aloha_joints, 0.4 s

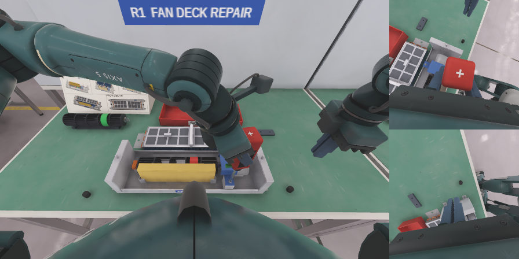R joints 115 81 -106 131 -81 95 -31, 321 -319 182, 0 0 -100, -99 17 0, 3. L joints 105 15 -91 122 -91 57 -150, 297 -108 219, 8 -51 -85, -99 -17 1, 42. Torso joints 366. Base. Head 0 47. Camera 108 0 493, 68 0 -73, 0 -100 0
[1.833, 0.269, -1.590, 2.129, -1.587, 0.991, -2.609, 0.38, 2.010, 1.416, -1.848, 2.278, -1.414, 1.652, -0.540, 0.03, 0.366, 0.000, 0.000, 0.000, -0.002, 0.821]

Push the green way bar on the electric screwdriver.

[1.825, 0.263, -1.604, 2.128, -1.600, 0.988, -2.605, 0.29, 2.010, 1.415, -1.847, 2.275, -1.413, 1.652, -0.542, 0.06, 0.365, 0.000, 0.000, 0.000, 0.001, 0.820]
